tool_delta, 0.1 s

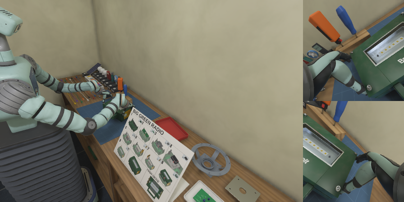R -154 676 948, -13 99 11, 65 0 76, 81, tips 13 -7 104, 19 94 102, 4 93 104. L -340 676 1091, 13 99 -10, -56 -1 -83, 81, tips 13 10 103, 20 -95 102, 3 -94 105. Base. Camera 738, 2 51 86, 100 -4 0

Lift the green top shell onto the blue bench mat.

R509501492500501500493t516506500i507499499m500500500 L508500491500501501499t501503500i497505502m500500500 B500500500
